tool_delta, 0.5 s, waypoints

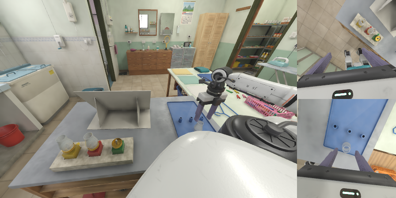R 313 413 410, -1 100 -1, 98 1 22, 72. L -348 143 44, 0 100 0, 62 0 78, 128. Base. Head -52 34. Camera 534, 0 57 82, 100 0 0

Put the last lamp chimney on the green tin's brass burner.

R500500588499500500500 L500500500 B500500500 E500500
